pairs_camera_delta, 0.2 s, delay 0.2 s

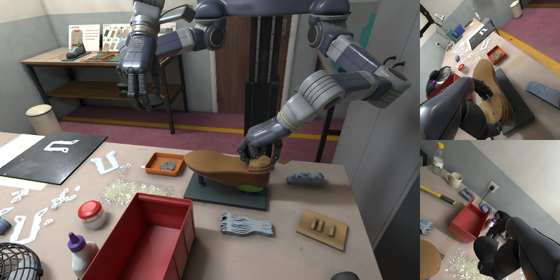R -142 -98 571, 5 83 56, -24 56 -80, 50, tips 16 15 124, 24 78 125, 6 81 125, -10 43 56, -22 42 51. L 138 51 655, 5 83 56, 97 9 -23, 51, tips 15 -13 124, 23 -80 126, 6 -80 125, -10 -43 56, -22 -42 51. Base. Camera 566, -6 -82 -56

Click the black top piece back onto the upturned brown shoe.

R: position x=+6 y=+3 z=+2 rotation rx=-0.2 ry=+0.3 rz=-0.4 grip=-15 thumb thumb_x=+1 thumb_y=+21 thumb_z=-4 index index_x=-1 index_y=-10 index_z=-1 middle middle_x=+0 middle_y=-12 middle_z=-3 ring ring_x=+0 ring_y=+0 ring_z=+0 little little_x=+1 little_y=+0 little_z=+0 | L: position x=-1 y=-5 z=-4 grip=+2 thumb thumb_x=+0 thumb_y=+1 thumb_z=+0 index index_x=+0 index_y=-2 index_z=+0 middle middle_x=+0 middle_y=-1 middle_z=+0 ring ring_x=+0 ring_y=+0 ring_z=+0 little little_x=+0 little_y=+0 little_z=+0 | base forward=+0 left=+0 turn_left=+0.0
